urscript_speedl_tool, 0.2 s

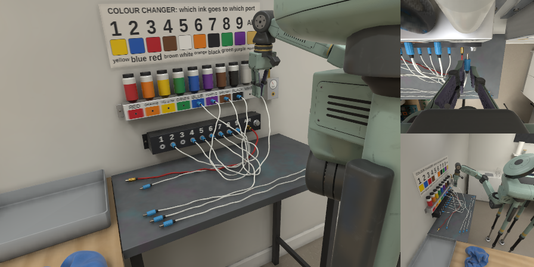R 214 169 911, -6 99 14, 92 0 38, 12. Base. Camera 416, -3 33 94, 100 8 0

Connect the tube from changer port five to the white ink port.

speedl(in_tool([0.043, -0.002, 0.018, 0.00, 0.00, 0.00]), a=5)
rq_move(255)
set_base([0.000, 0.000, 0.00])
